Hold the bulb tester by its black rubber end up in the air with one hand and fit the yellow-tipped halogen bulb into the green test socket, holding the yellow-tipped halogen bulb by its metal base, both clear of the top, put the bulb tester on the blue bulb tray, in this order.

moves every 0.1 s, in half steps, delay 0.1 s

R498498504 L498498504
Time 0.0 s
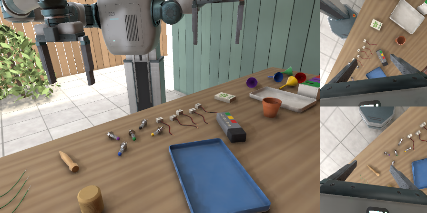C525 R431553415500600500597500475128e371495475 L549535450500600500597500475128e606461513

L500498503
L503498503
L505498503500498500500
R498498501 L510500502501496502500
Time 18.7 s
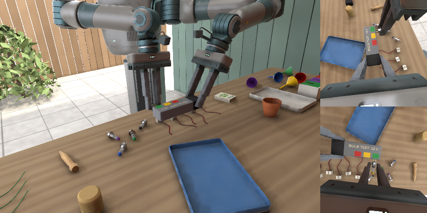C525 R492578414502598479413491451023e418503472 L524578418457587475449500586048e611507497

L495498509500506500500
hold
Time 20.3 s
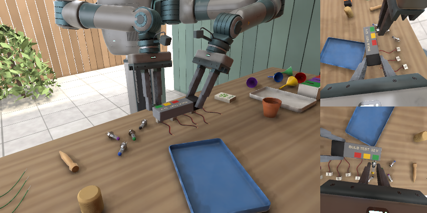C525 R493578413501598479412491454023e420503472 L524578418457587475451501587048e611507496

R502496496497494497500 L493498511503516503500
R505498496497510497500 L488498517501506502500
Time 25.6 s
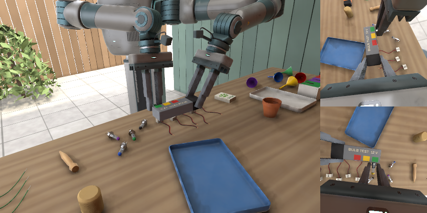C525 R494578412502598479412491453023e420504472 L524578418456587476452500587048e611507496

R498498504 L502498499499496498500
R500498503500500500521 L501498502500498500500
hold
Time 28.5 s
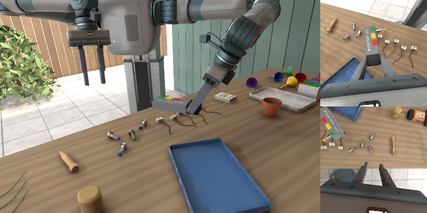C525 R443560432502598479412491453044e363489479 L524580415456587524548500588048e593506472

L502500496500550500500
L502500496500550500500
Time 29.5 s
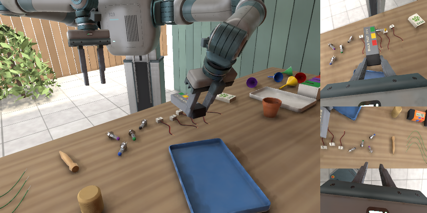C525 R443560432502598479412491453044e364489479 L526582411484587547595501532048e573507456

L504500492500550500500
R498500504 L507502492499550498500
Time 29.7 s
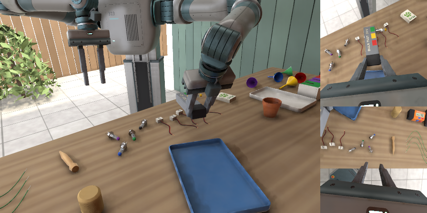C525 R443560432501598479412491453044e364489479 L527582410491587549598500518048e568507453

L507498489500552500500
L507498489502552499500
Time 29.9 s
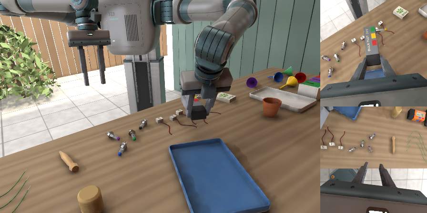C525 R443560432502598479412491453044e364489479 L528582409498587549600500504048e565506452

L507500489502552499500
L504500489499552498500
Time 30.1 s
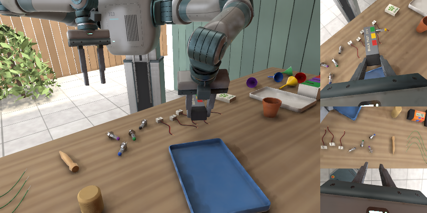C525 R443560432502598479412491453044e364489479 L528583408505587550599500489048e562507450

L504500489499552498500
L506500488500552500500e459494481
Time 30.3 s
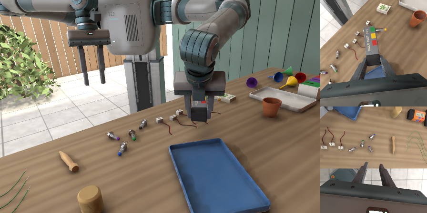C525 R443560432502598479412491453044e364489479 L529583407513587548597500474048e560506449

L506500488502550499500
L504500486502550499500
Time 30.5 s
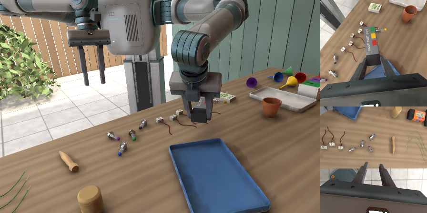C525 R443560432502598479412491453044e364489479 L529583406520587545592500460048e557506448

L504500486500548500500
L504498489500544500500
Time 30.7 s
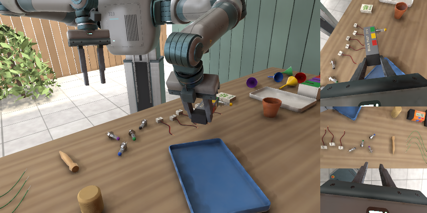C525 R443560432502598479412491453044e364489479 L530584405526587542585500448048e556505447

L504498492500536500500
L501498494500526497500
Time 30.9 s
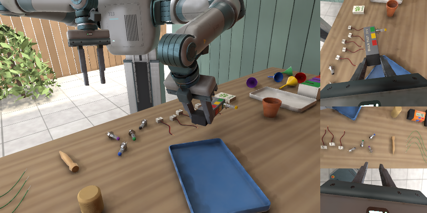C525 R443560432502598479412491453044e364489479 L530584403531587539578500437048e555505447

hold
hold
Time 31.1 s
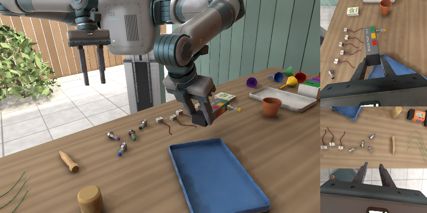C525 R443560432502598479412491453044e364489479 L530584403534587536573500431048e554505447

L500496503502502499500
hold
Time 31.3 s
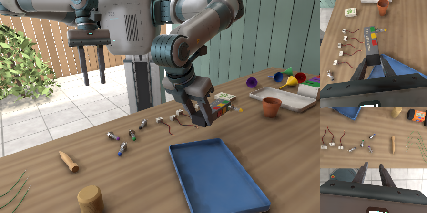C525 R443560432502598479412491453044e364489479 L530584402535587536572500431048e554505447

hold
hold
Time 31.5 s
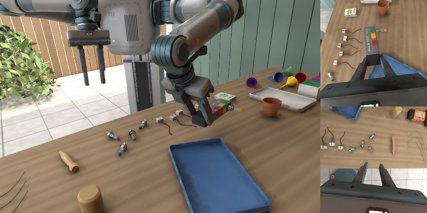C525 R443560432502598479412491453044e364489479 L531584403535586536572500431048e554505447

hold
hold
R498498501
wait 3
L498496501500506500500
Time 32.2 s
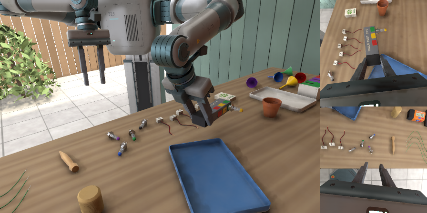C525 R443560432502598479412491453044e364489479 L531584403535586536572500431048e554505447

L499496498500514500500
L501496494500524500500
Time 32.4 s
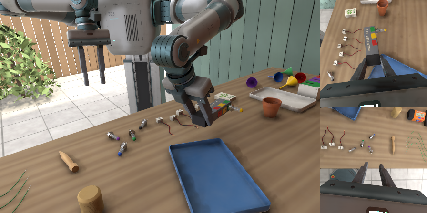C525 R443560432502598479412491453044e364489479 L531584402535587536571500430048e554505447

L501498492500532500500
L501498489500540500500
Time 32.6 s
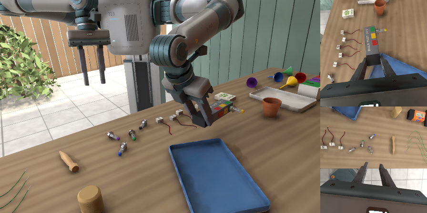C525 R443560432502598479412491453044e364489479 L531584402537587533566500425048e554504447

L502500486500546500500e494492499
L503500485499550498500e493488498
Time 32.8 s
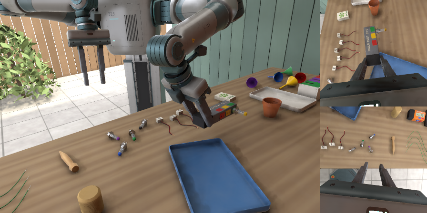C525 R443560432502598479412491453044e364489479 L531584401541587528557500418048e554504447

L502500483499552498500
L502500483500552500500
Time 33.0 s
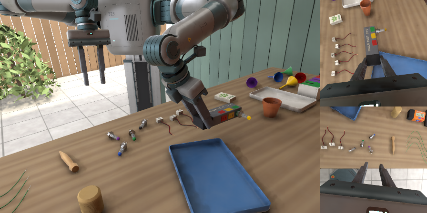C525 R443560432502598479412491453044e364489479 L531585399545587522544500410048e555502447

L501498482502552499500
L501500482502552499500
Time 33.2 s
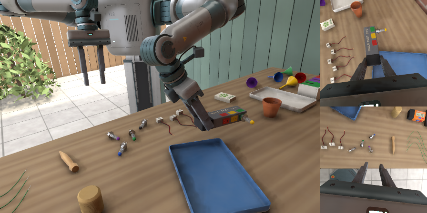C525 R443560432502598479412491453044e364489479 L531585397547587515530500405048e556502448

L499500483500552497500
L499500483499550498500
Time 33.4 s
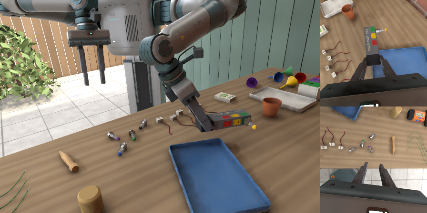C525 R443560432502598479412491453044e364489479 L532585396549587508516500401048e557501448

L499500483500550500500
L499500483500550500500e518488509
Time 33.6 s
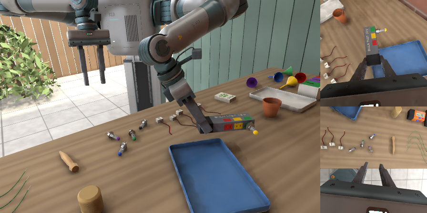C525 R443560432502598479412491453044e364489479 L532586394550587501501500400048e559501449

L496500483500552500500
L496498483499552498500
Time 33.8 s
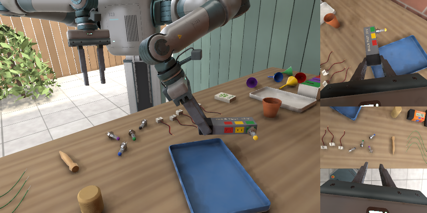C525 R443560432502598479412491453044e364489479 L532586392549587494487500401048e560500450

L495500484499552498500
L495500484499552498500
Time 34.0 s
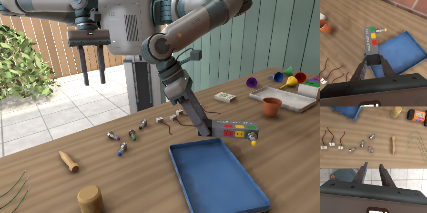C525 R443560432502598479412491453044e364489479 L531586391548587486472500404048e563499451

L495500484500552500500
L496500483500552500500
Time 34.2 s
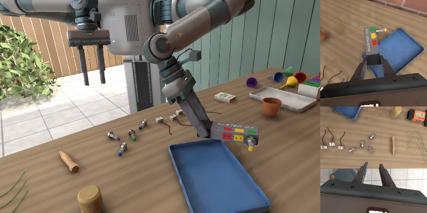C525 R443560432502598479412491453044e364489479 L531587389546586479458500409048e565499452

L495500484500552500500
L495502484499550498500
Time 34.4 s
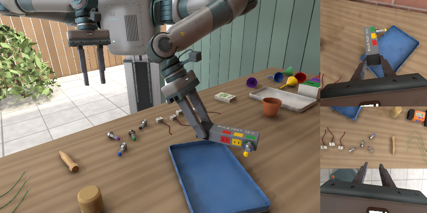C525 R443560432502598479412491453044e364489479 L531587387542587473445500416048e568499454

L492506483499550498500
L492510483499550498500e529500517
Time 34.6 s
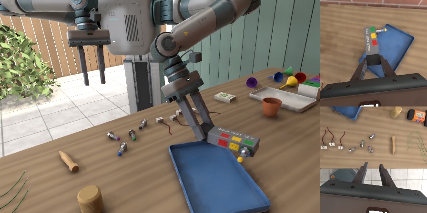C525 R443560432502598479412491453044e364489479 L530588385536587466431500428048e571499455

L490516485500552500500
L493518485500552500500
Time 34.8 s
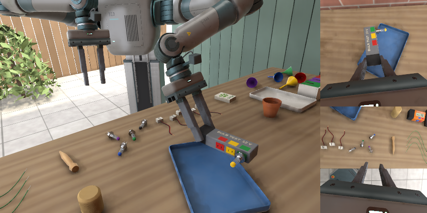C525 R443560432502598479412491453044e364489479 L530589384532587462423500436048e573499457

L493522488500552500500
L493526488497550500500
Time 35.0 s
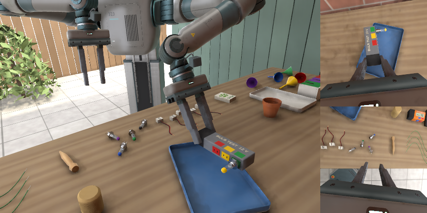C525 R443560432502598479412491453044e364489479 L529591383526587458415500448048e576500458

L493528488497544500500
L492532491497536500500
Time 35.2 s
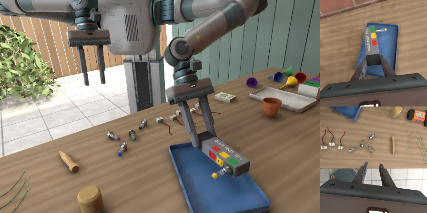C525 R443560432502598479412491453044e364489479 L529593382520587454408500461048e579502460

L495536494499526498500
L497536500500516500500
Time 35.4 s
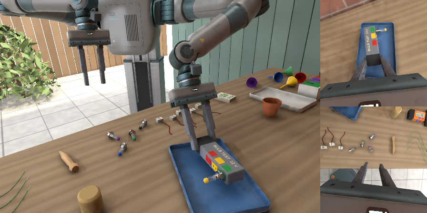C525 R443560432502598479412491453044e364489479 L528596381515587452405500470048e580503461

L498532501
L498522501
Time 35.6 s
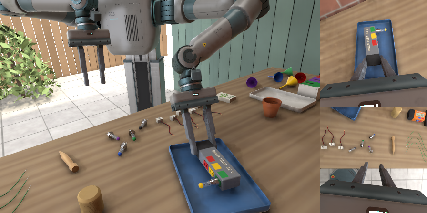C525 R443560432502598479412491453044e364489479 L528599380513587452403500474048e580505461

hold
L497504503
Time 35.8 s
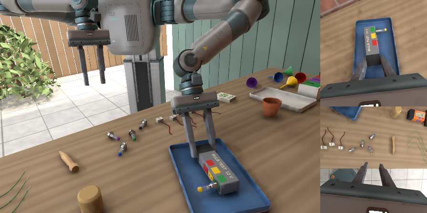C525 R443560432502598479412491453044e364489479 L528602380513587452403500475048e580506461

hold
hold
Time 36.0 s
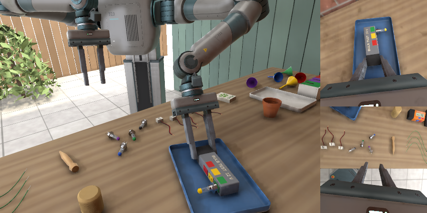C525 R443560432502598479412491453044e364489479 L528602380513586451403500475048e580506460

hold
hold
L500498503
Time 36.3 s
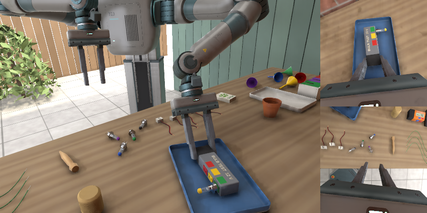C525 R443560432502598479412491453044e364489479 L528602380513586451403500475048e580506460

L500498503500502500519
hold
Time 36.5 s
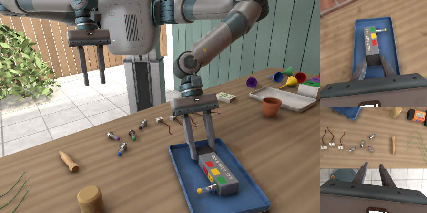C525 R443560432502598479412491453044e364489479 L528602380513586451403500475065e580506461

hold
hold
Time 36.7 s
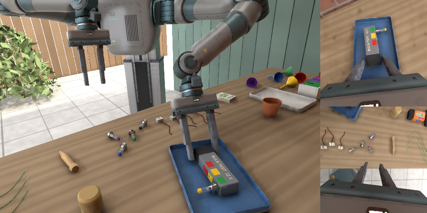C525 R443560432502598479412491453044e364489479 L528602380512586451403500476067e580506461

L498492501
L498482501
L498460501e501482502
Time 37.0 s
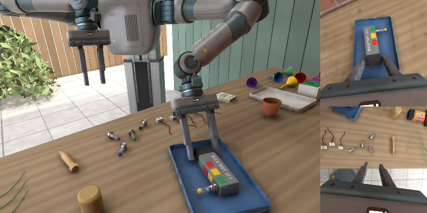C525 R443560432502598479412491453044e364489479 L528602380512586451403500476067e580506461

L500436503e504470505
L498412504e508458509
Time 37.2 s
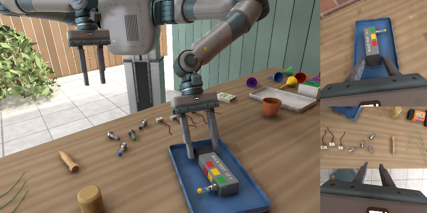C525 R443560432502598479412491453044e364489479 L528597380512586451403500476067e581503461

L501398504e510454512
L498400504
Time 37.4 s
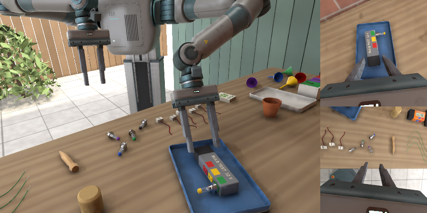C525 R443560432502598479412491453044e364489479 L528592380512586451403500476067e582500463

L500416503
L498444501
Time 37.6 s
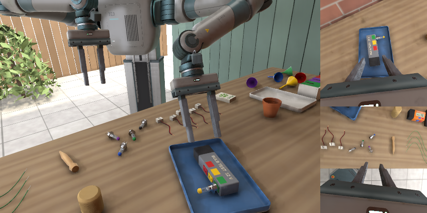C525 R443560432502598479412491453044e364489479 L528584380512586451403500476067e583496464

L498468501
hold
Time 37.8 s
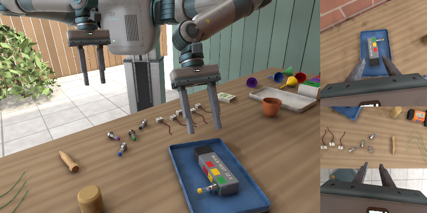C525 R443560432502598479412491453044e364489479 L528580380512586451403500476067e583495464

hold
hold
